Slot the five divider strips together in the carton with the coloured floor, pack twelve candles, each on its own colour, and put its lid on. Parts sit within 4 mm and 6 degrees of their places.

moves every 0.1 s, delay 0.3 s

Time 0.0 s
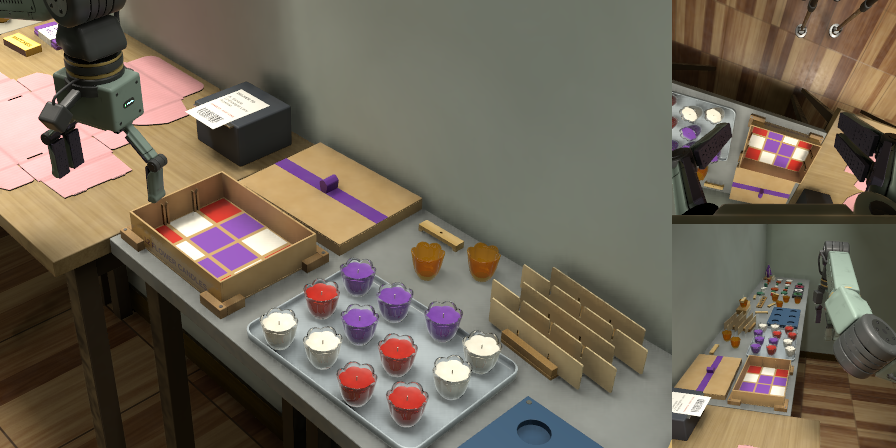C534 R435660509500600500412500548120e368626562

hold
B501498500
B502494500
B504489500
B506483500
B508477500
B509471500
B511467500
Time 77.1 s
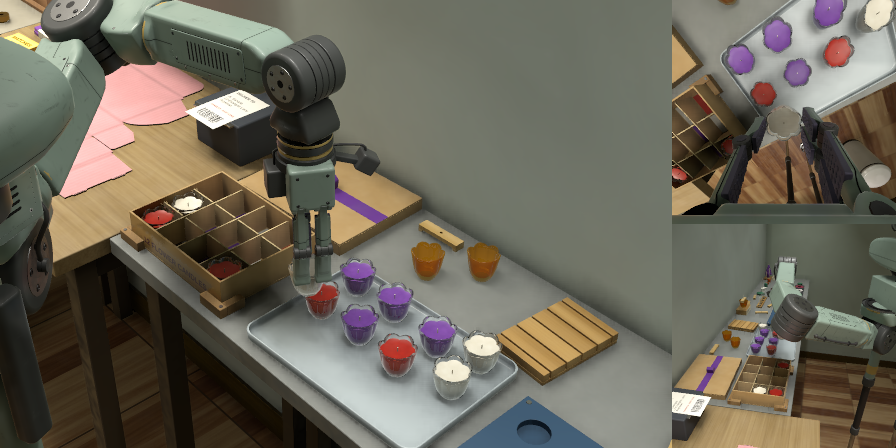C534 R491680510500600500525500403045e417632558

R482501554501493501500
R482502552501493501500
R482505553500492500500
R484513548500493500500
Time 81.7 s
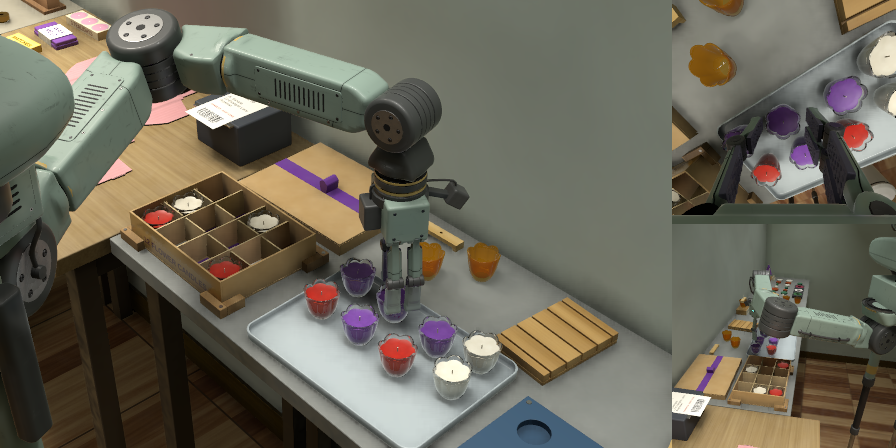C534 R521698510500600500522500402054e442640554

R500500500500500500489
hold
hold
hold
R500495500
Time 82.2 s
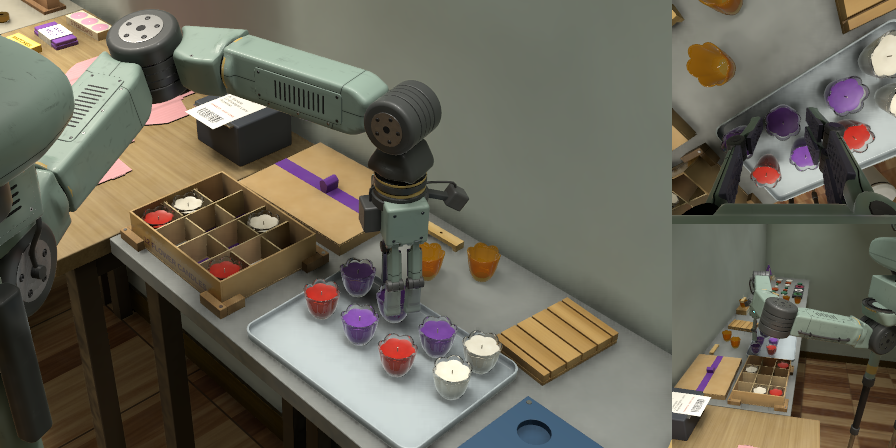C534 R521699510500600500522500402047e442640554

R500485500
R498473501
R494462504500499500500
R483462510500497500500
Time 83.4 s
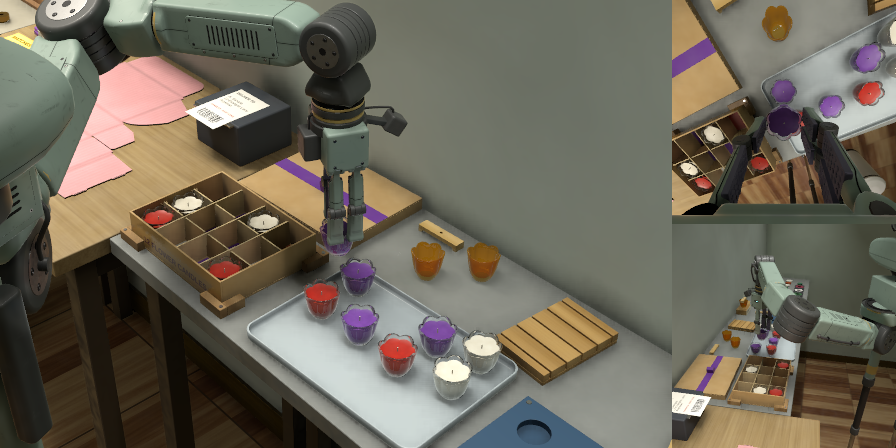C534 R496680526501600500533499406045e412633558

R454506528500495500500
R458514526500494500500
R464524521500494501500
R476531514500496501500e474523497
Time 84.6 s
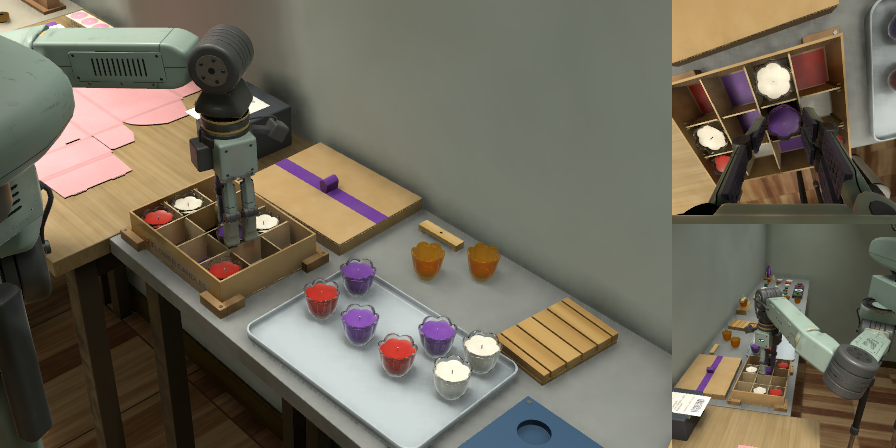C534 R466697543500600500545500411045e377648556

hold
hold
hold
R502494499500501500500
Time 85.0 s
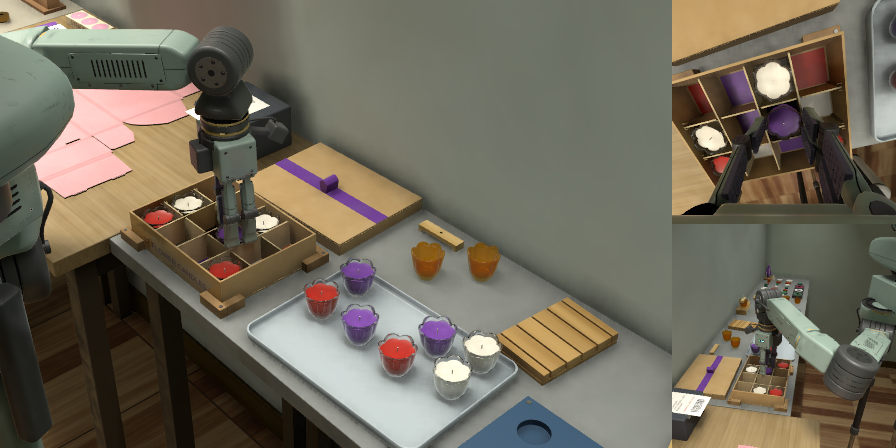C534 R466697543500600500545500411054e377648556

R504483496500503500500
R512476487500506500500
R523476475500509500500
R533482465500511500500
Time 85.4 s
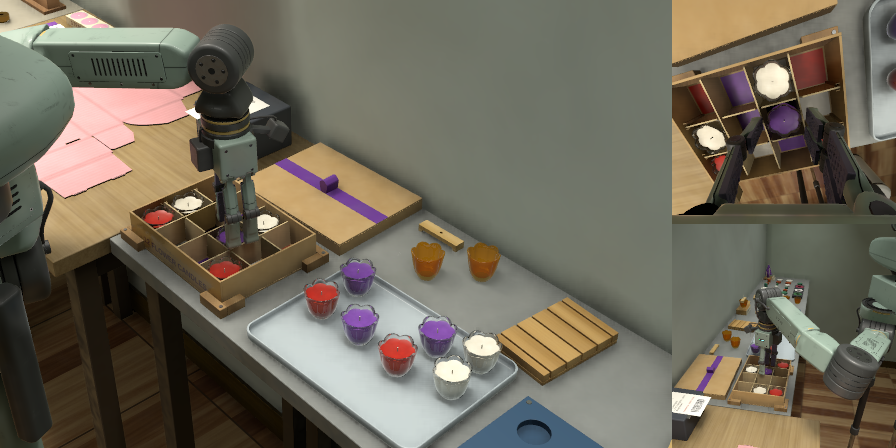C534 R466695543500600500544500410054e378646556

R539488459500513500500
R539494458500513500500
R539498457500513500500
R540499457500512500500
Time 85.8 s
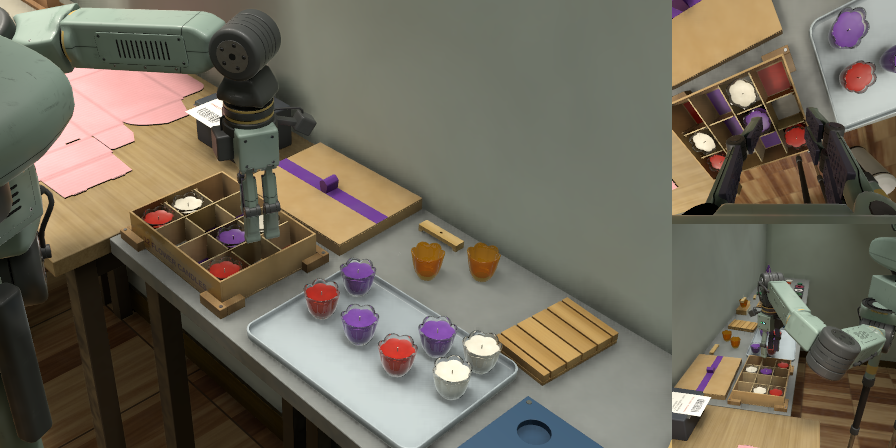C534 R481686528500600500527500404054e394639559

R540500457500512500500e560496495
R540500458500512500500
R540502458499513499500
R539503459499513499500
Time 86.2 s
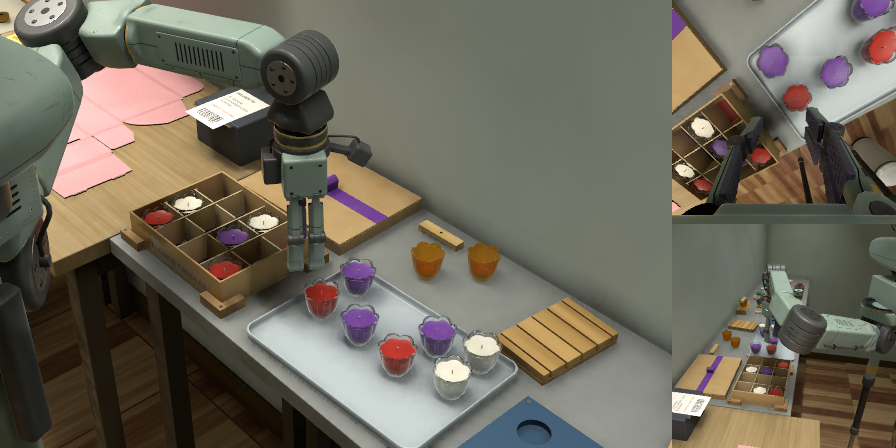C534 R495686512499600501512501401054e419635558

R539506458500513499500
R535511462500512499500
R529517469500510499500
R520519479499508499500
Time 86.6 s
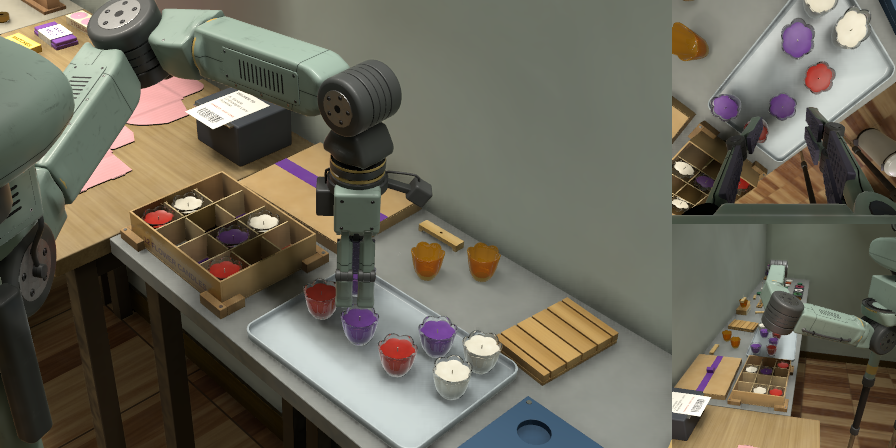C534 R514688493499600501492501400054e443635552

R510517490
R502511498
R500504501500501500500
R500501501
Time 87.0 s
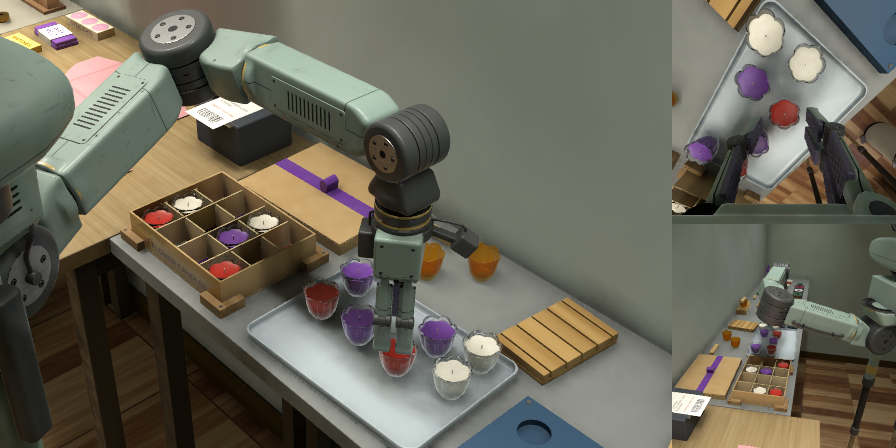C534 R521695485500600500483500402054e455638547

R500500500500500500500
hold
hold
R500504500
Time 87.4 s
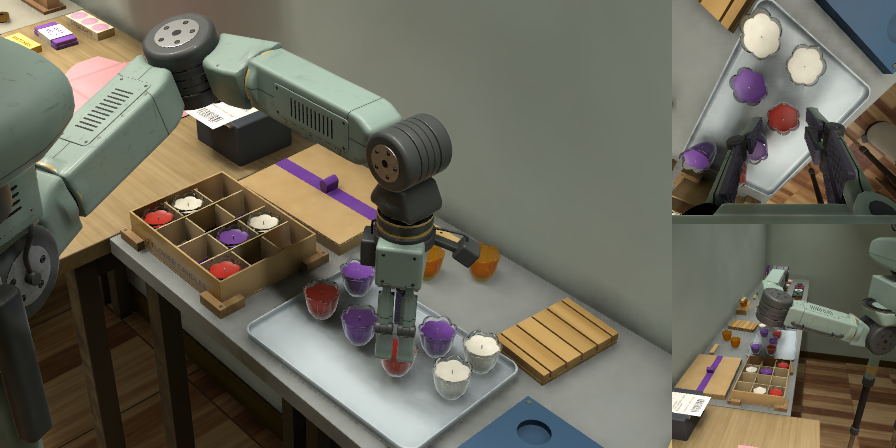C534 R521695485500600500482500402054e455638547

R500507500
R500508500
R500507500
hold
hold
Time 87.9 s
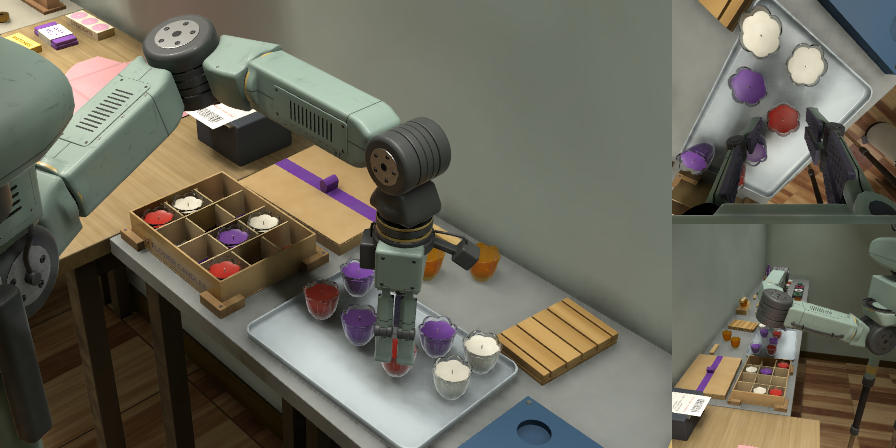C534 R521697485500600500482500402054e455639547

hold
R500500500500500500489
hold
hold
hold
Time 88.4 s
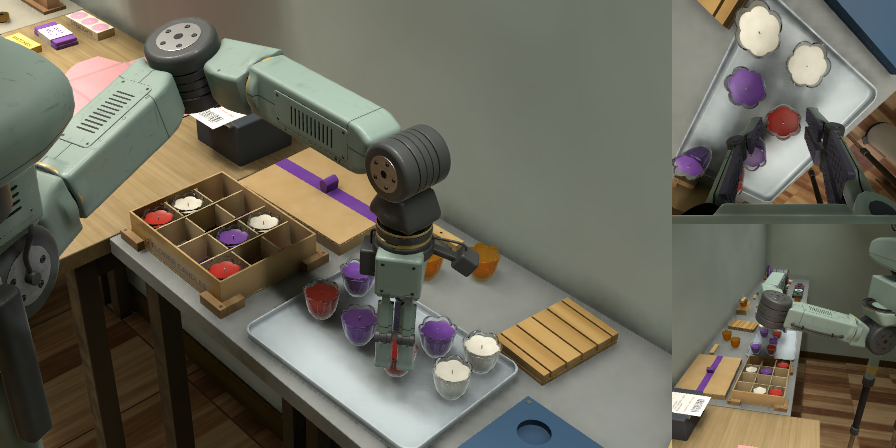C534 R521698485500600500482500402054e455640547

hold
hold
R500494500
R500484500
R498472504
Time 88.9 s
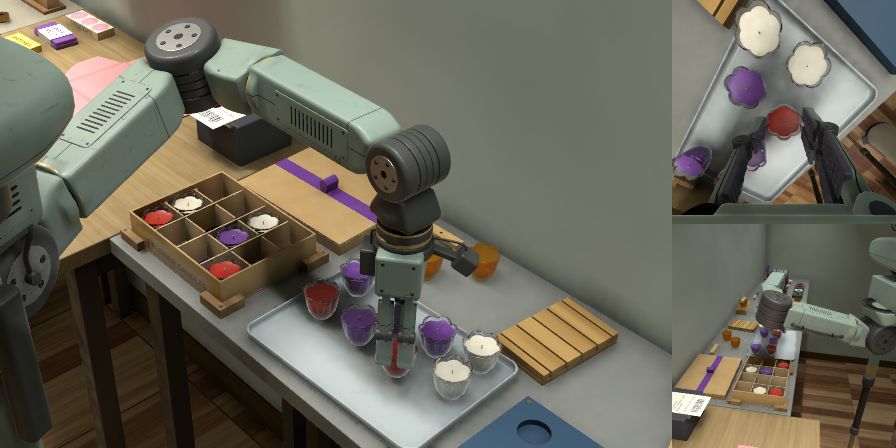C534 R521698485500600500482500402045e455640547

R493464510500501500500
R485464521500503500500e478490509
R476473534500505500500
R470485543500506500500
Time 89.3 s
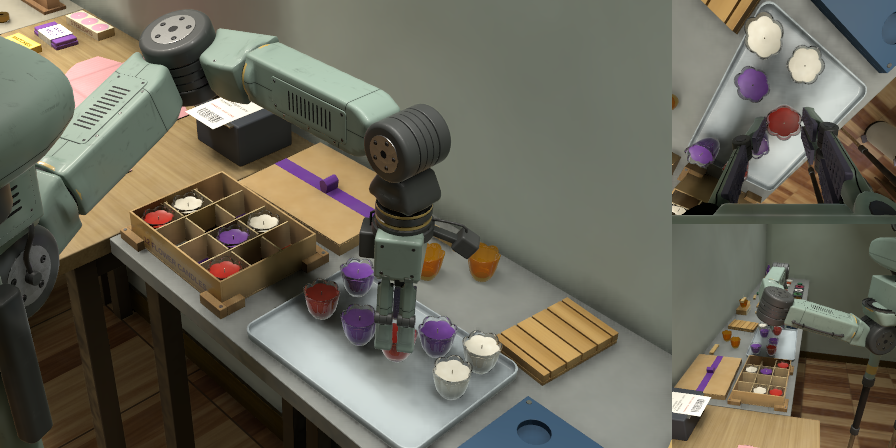C534 R519686488500600500481500402045e453635547

R468492545500506500500
R467495546500506500500
R467497546500506501500
R466499547500506501500e446497509
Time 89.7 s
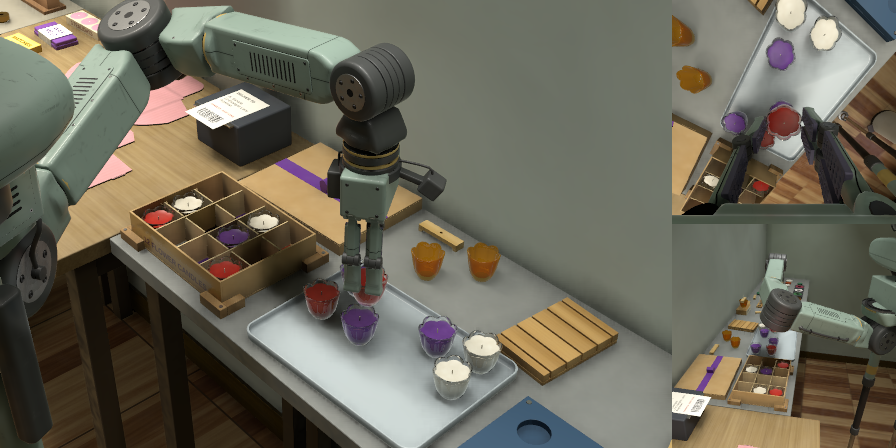C534 R508680503501600500474500403045e436635555

R467500547500505501500e446497506
R467500546501505500500e450502503
R467500547501506500500e449498499
R468500546500506500500e453498496
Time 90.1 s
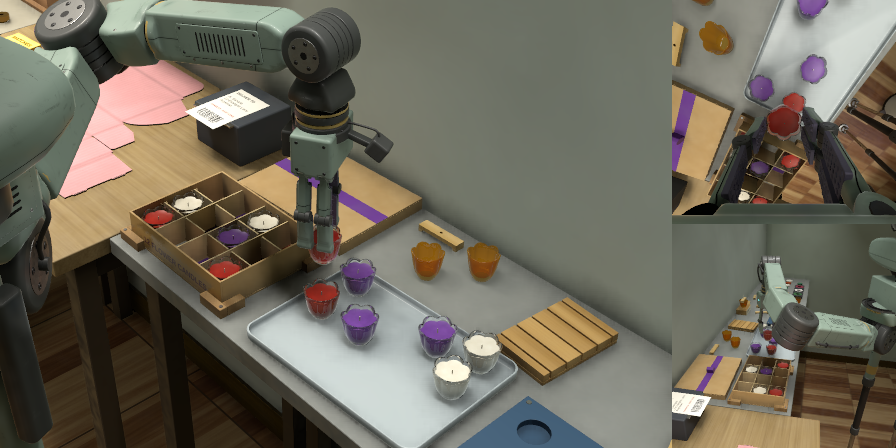C534 R494680522500600499466500406045e414636559

R467500546500505501500e456501495
R467502546500505501500e457496491
R468502546501506500500e462497490
R467502546501506500500e465504491
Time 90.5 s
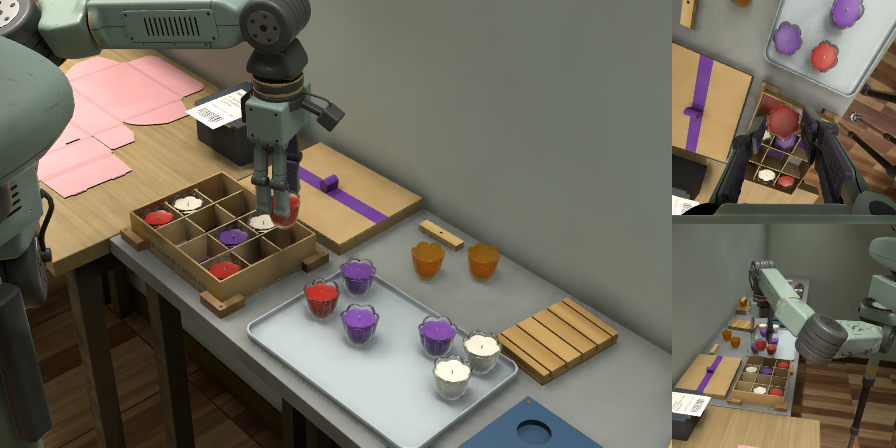C534 R479680543500600499458499409045e393637558

R467504546501506500500e469509492
R469510544500506501500e473500490
R471518542501506501500e475500490
R479524530501504500500
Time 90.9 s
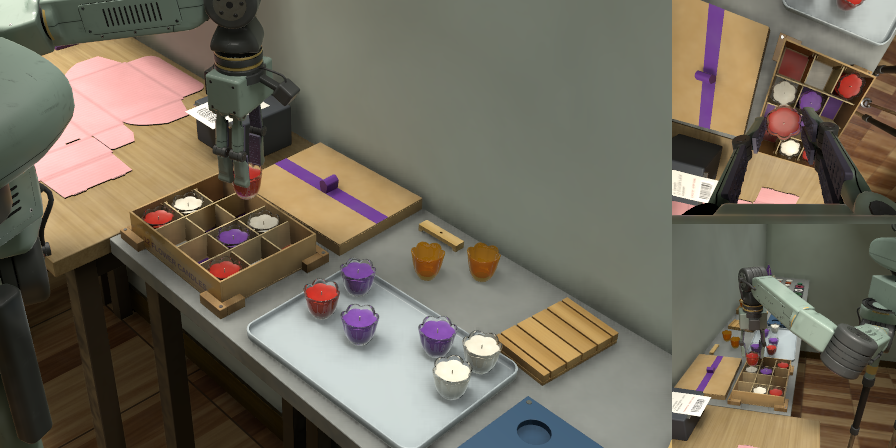C534 R467681560501600500451500413045e378638554

R489530515
R497527503
R501520499
R501511499
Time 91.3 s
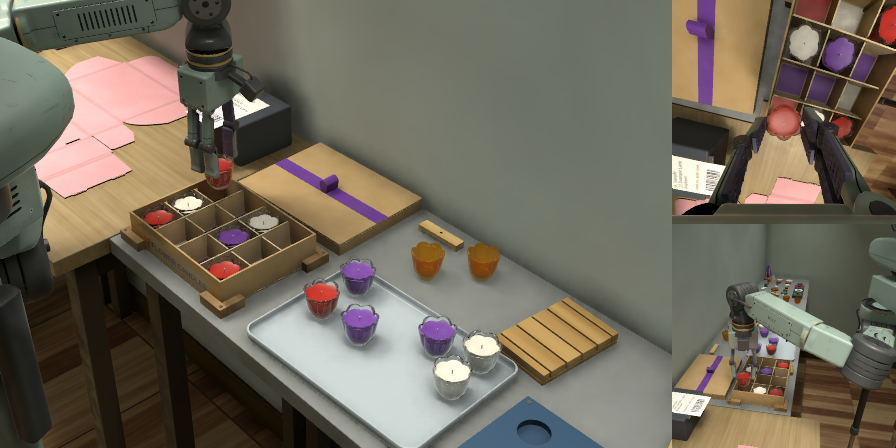C534 R457690573500600500446500416045e370641552

hold
hold
hold
hold
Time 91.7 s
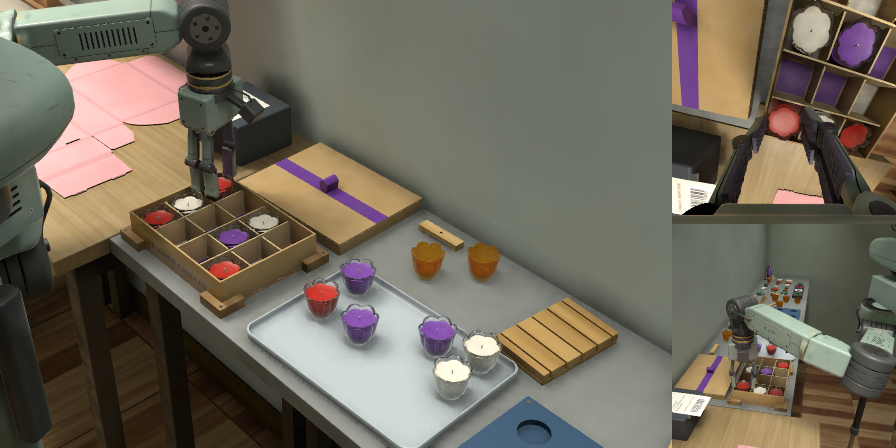C534 R458696572500600500446500416045e370644552

R500500500500500500509
hold
hold
hold
R501498499
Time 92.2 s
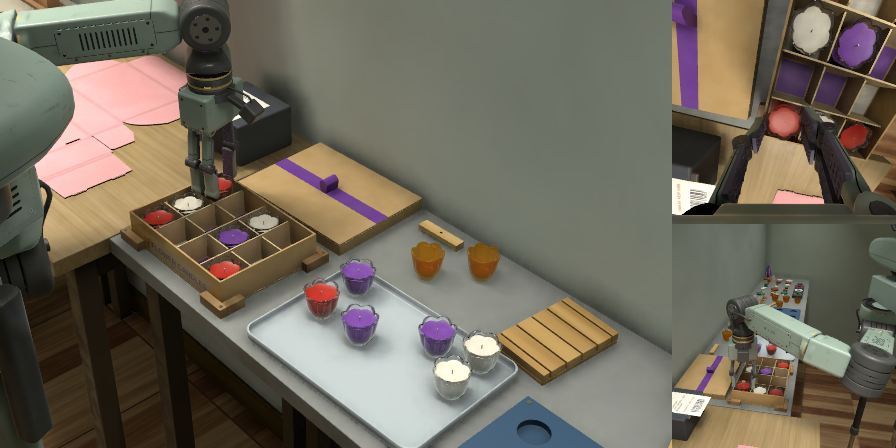C534 R458696572500600500446500416049e370644552

R503490497500501500500
R508482492500503500500
R518480481500504500500
R528483471500505500500
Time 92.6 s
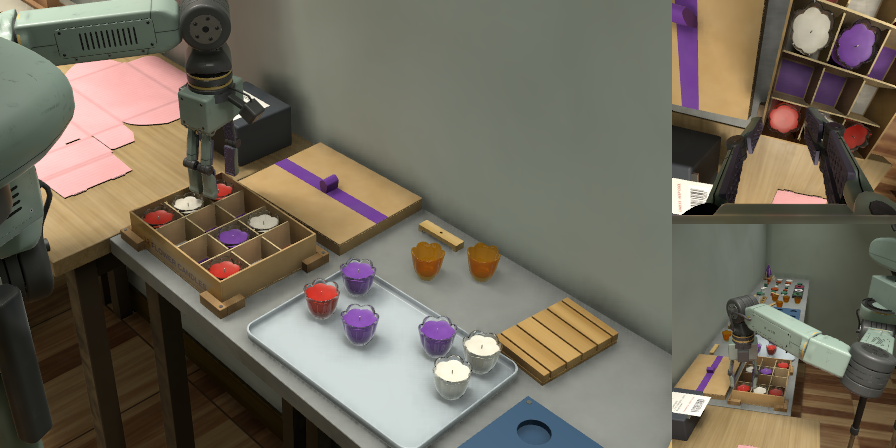C534 R459693571500600500445500416054e370643552

R535488464500506500500
R536492462500507500500
R537495461500507500500
R538497460499506500500
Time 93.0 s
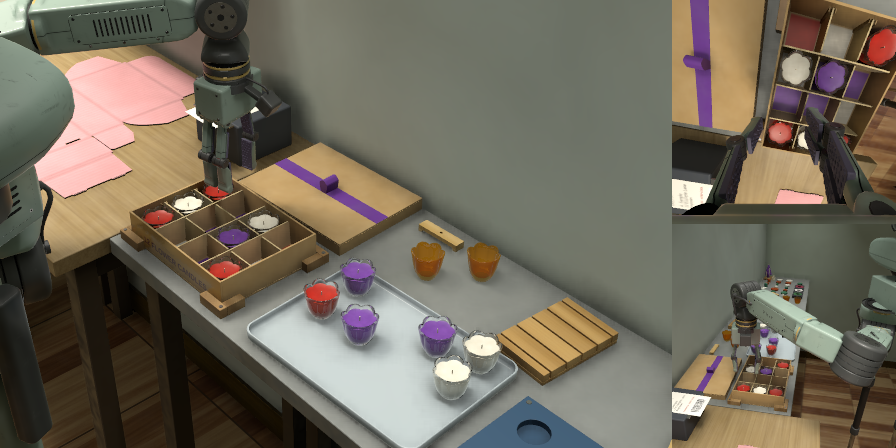C534 R469688561500600500440500420054e379638555

R537499461499506500500
R537499461500506500500
R538499460500507500500
R538500460499507499500
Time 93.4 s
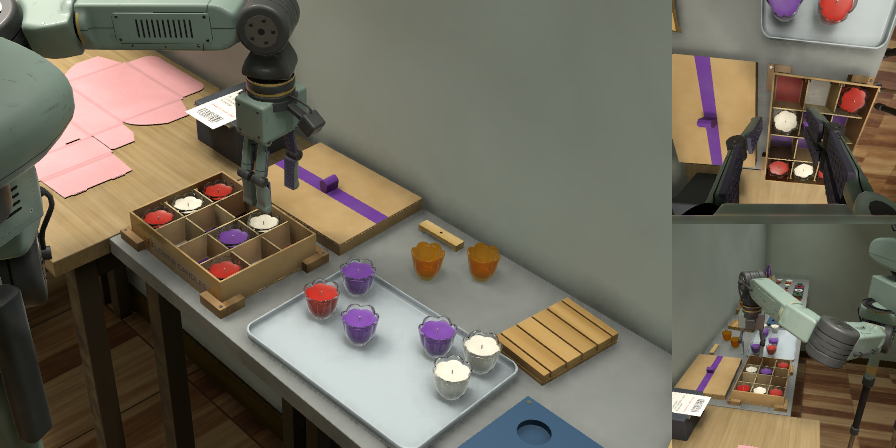C534 R486686543500600500432500427054e395635558

R538500460499507499500
R537500461500506500500
R538501460500506500500
R538502461500506499500
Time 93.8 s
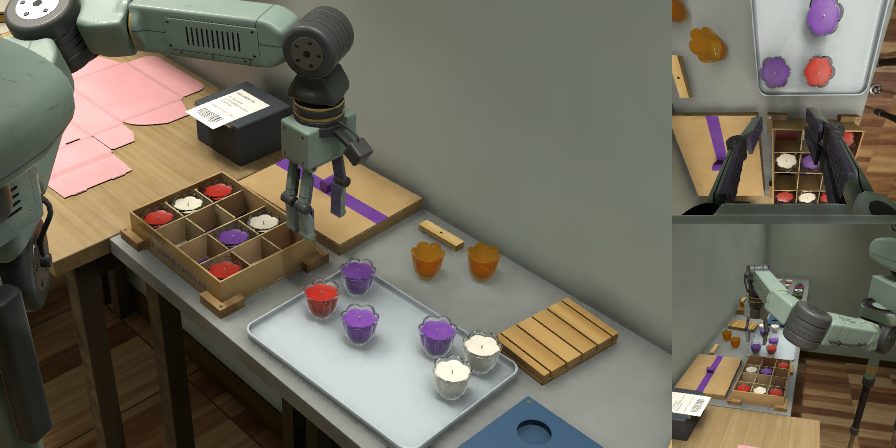C534 R502686527500600500425500434054e415632558

R537503462500506499500
R538503460500507499500
R537506461500507500500
R536509462500507499500
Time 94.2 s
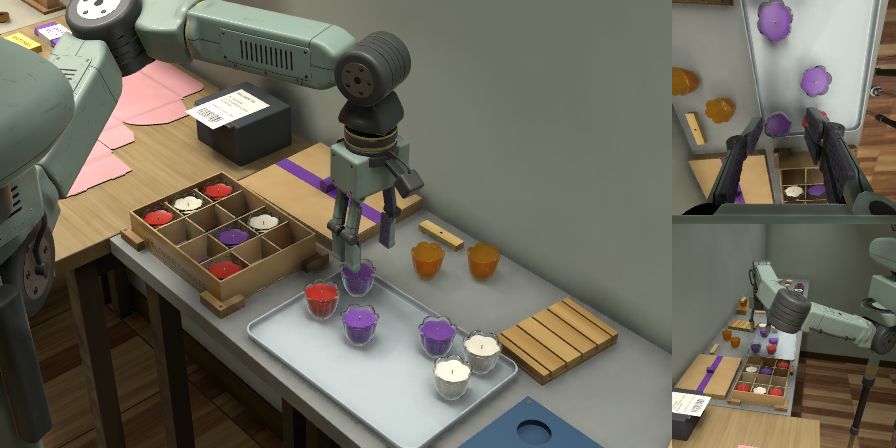C534 R516687512500600500420500440054e436631553

R530514469500506499500
R522516477500504499500
R512515488
R505512495499501499500
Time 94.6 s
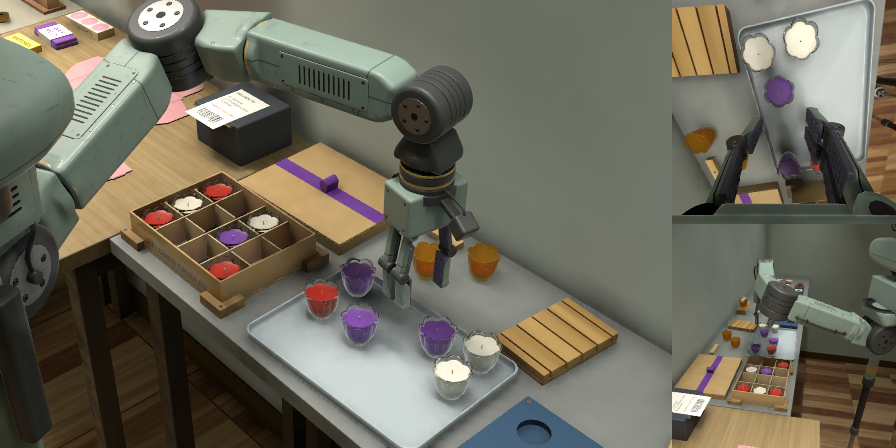C534 R530690497500600501415500448054e454633545

R500506500
hold
R500500501500500500500
hold
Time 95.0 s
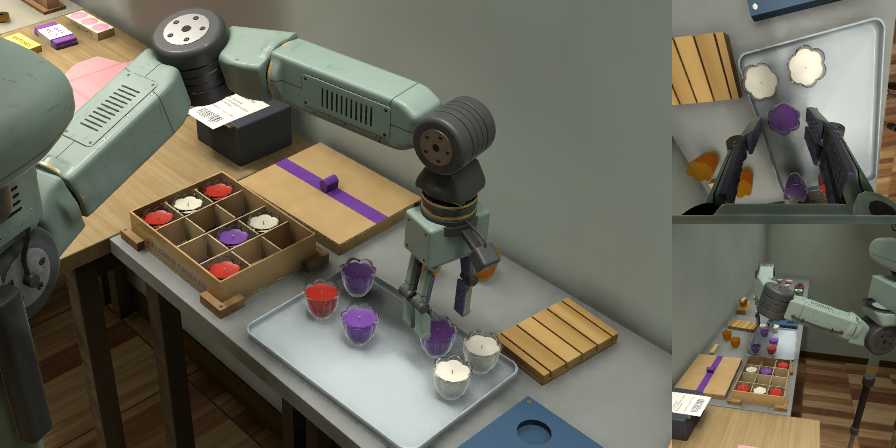C534 R534695494500600500414500450054e458635544

R500501500
R500504500500501500500
R500507500
R500508500
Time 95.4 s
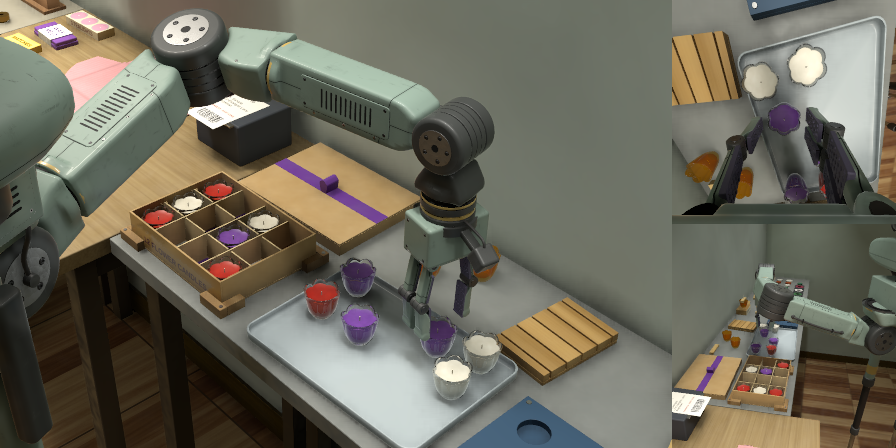C534 R534695494500600500414500449054e458635544

R500507500
R500505500
hold
hold
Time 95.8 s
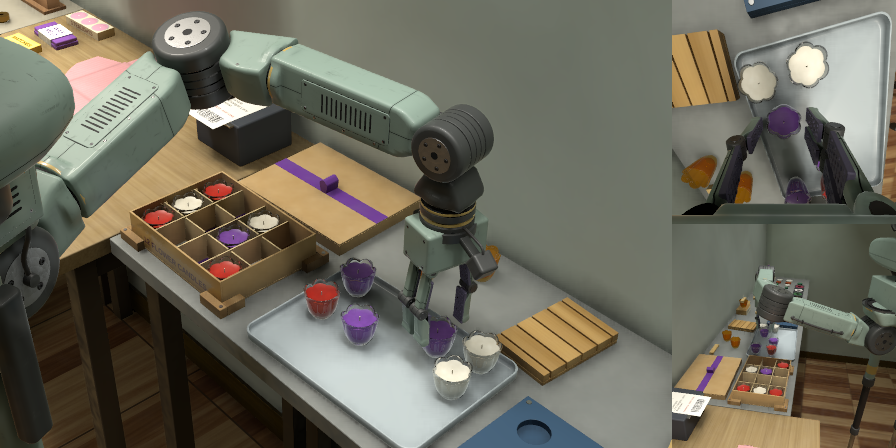C534 R534698494500600500413500450054e458637544

hold
R500500500500500500489
hold
hold
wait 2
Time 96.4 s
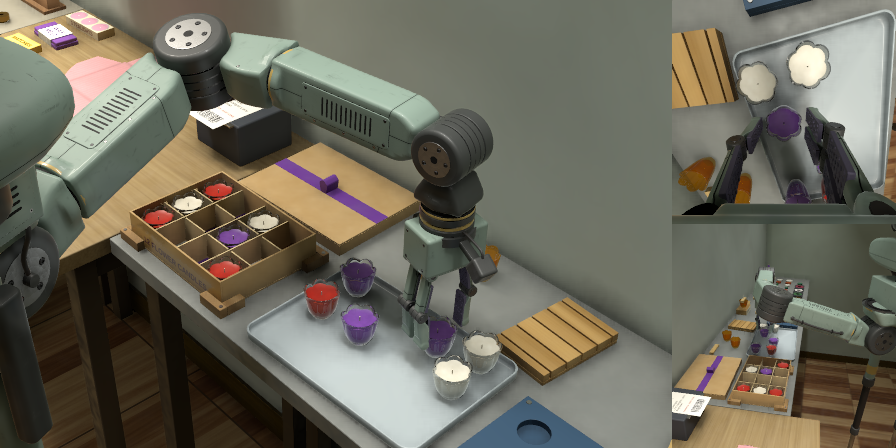C534 R534699494500600500413500450051e458637544

hold
R500494500
R500484500
R496471503500502500500
R490462508500504500500
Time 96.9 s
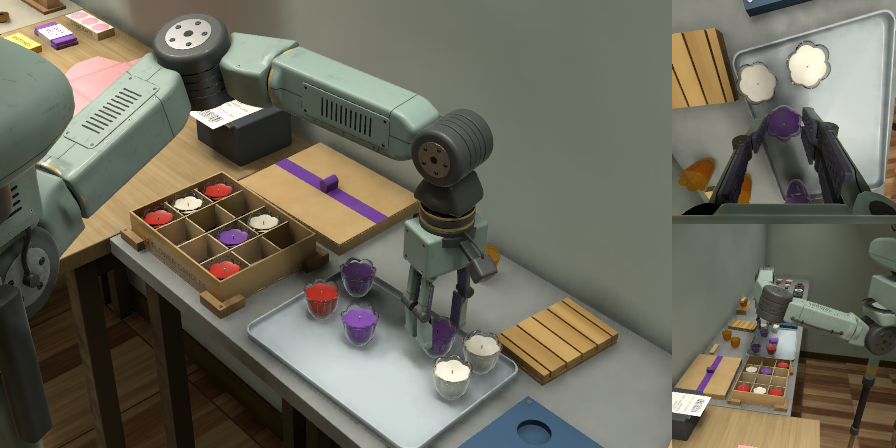C534 R534698494500600500413500450045e458637544

R479463517500505500500
R467474525500507500500
R459486532500509500500
R455492536500510501500
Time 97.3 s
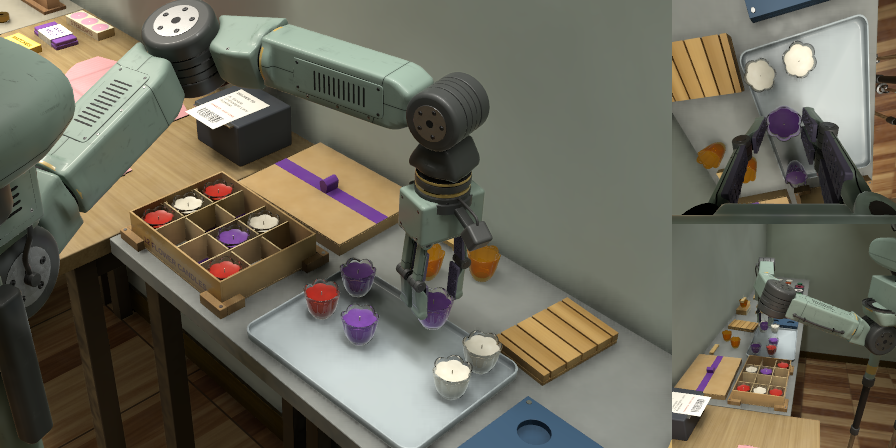C534 R529684497500600500411500454045e453631545

R454495536500509501500
R455498535500509501500
R455499535500509501500
R455500535500509501500
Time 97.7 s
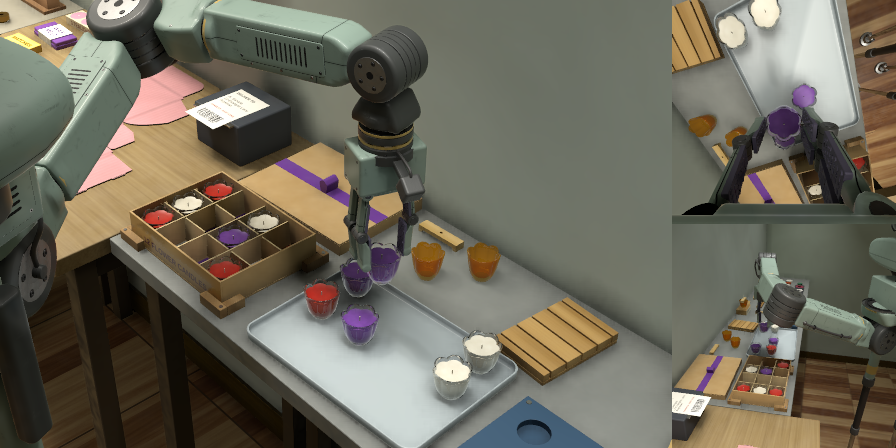C534 R511680511500600500406500466045e432631554

R454501536500509500500
R454501536500509500500
R455501536500509501500e445502497
R455502535500509501500e445501493
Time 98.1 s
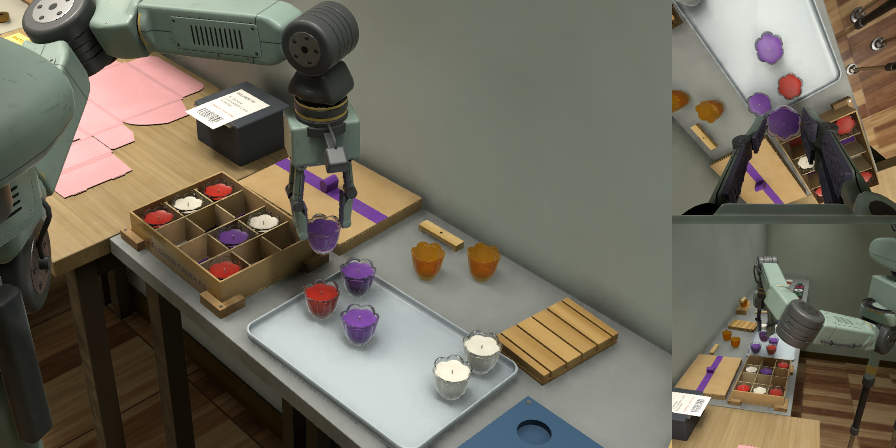C534 R492680526501600500402501479045e410635559

R454503536500510501500e443498488
R455506535500510501500e446499485
R456512535501509501500
R461519530501509500500
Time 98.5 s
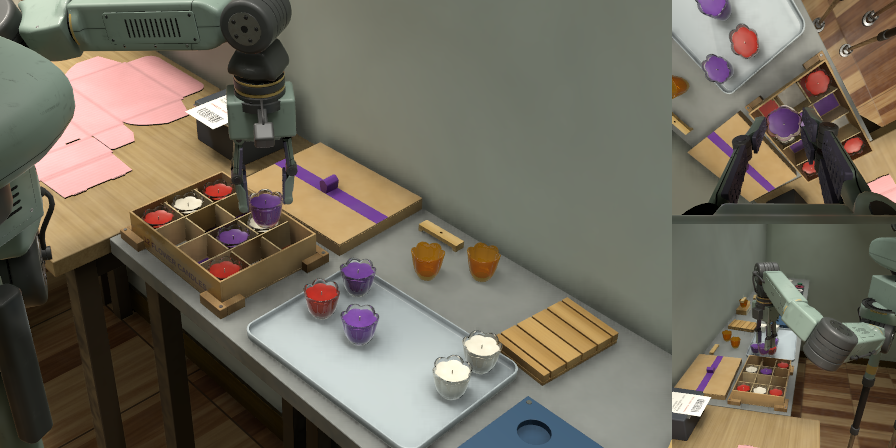C534 R474680540501600500400501492045e386637557

R471527523500507501500e468509488
R486532512e483500492
R497529503e495501498
R501520499
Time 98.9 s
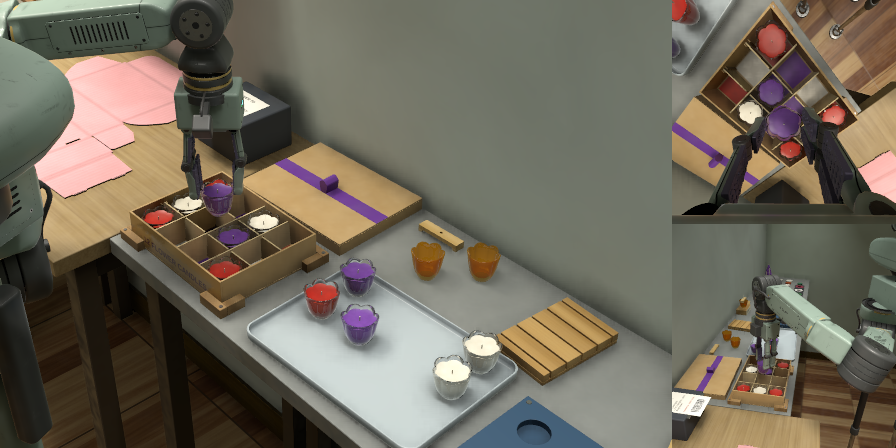C534 R458688552500600500400500504045e368642551

R500512500
R500504500
hold
hold
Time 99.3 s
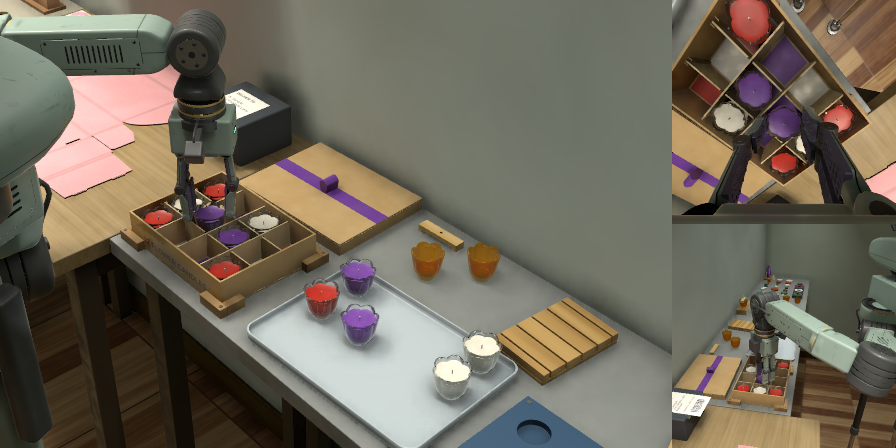C534 R457697553499600500400500505045e367643550

R500500500500501500509
hold
hold
hold
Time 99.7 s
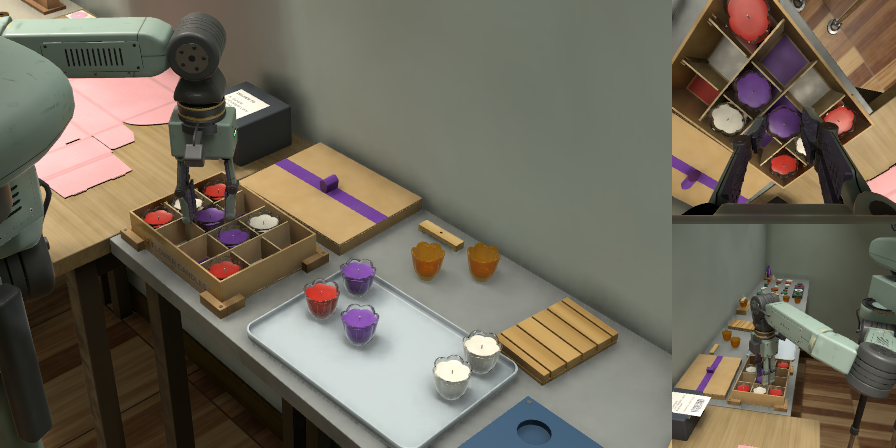C534 R457697553500600500400500505047e367643550

R501494499500499500500
R502484498
R509477491500498500500
R519476480500496499500
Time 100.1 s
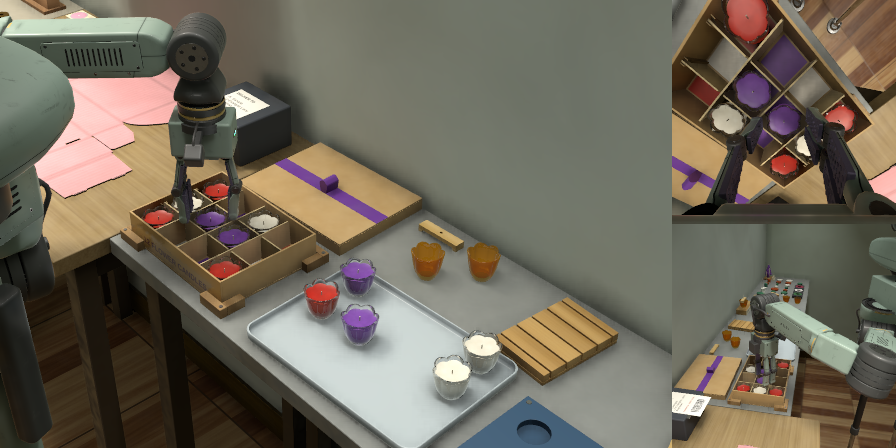C534 R457696553500600500400500505054e367643550

R529480470500495500500
R534488465500495500500
R536494463500495500500
R537498462500495500500
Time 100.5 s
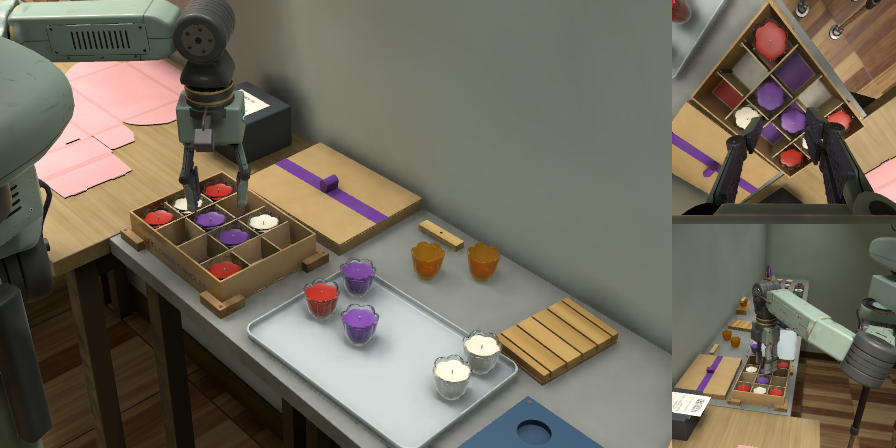C534 R464687546500600500400500500054e374636552

R536500463500495500500
R537501462499495499500e550502509
R536503463499495499500e550505507
R536507463499495499500e550500502
